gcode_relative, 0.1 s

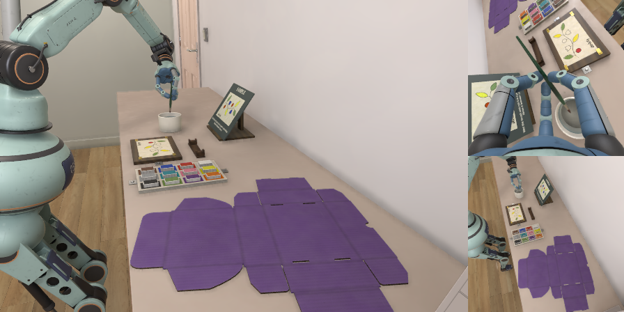R 412 220 157, 0 -78 -63, -48 55 -68, 10, tips 0 -13 146, 10 6 145, -12 7 146. Base. Camera 237 -1127 418, 28 89 -35, 96 -30 0

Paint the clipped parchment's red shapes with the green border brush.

G91 G1 X-0.3 Y-23.7 Z1.5 A0.6 B0.1 C0.0 S0.0
